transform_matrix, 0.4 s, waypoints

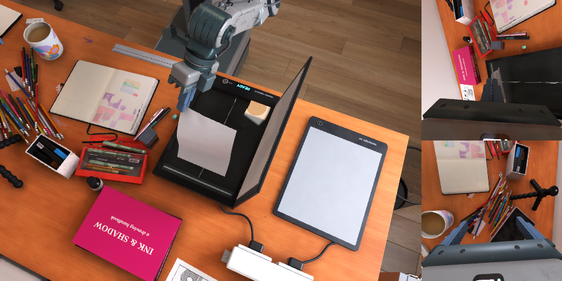R 720 -246 948, 19 25 -95, 97 9 22, 110. L 663 330 960, 47 -18 -87, -82 27 -50, 1. Camera 969 563 1622, -34 -19 -92, -40 92 -4
right matrix: -0.140 0.972 0.188 0.720 0.965 0.091 0.246 -0.246 0.222 0.216 -0.951 0.948; gripper: 0.110
left matrix: -0.319 -0.825 0.468 0.663 -0.948 0.266 -0.177 0.330 0.022 -0.500 -0.866 0.960; gripper: 0.001

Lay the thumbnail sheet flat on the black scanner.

right matrix: -0.140 0.972 0.190 0.719 0.965 0.091 0.246 -0.246 0.222 0.217 -0.951 0.949
left matrix: -0.267 -0.694 0.669 0.566 -0.957 0.112 -0.266 0.338 0.110 -0.711 -0.694 0.858; gripper: 0.000
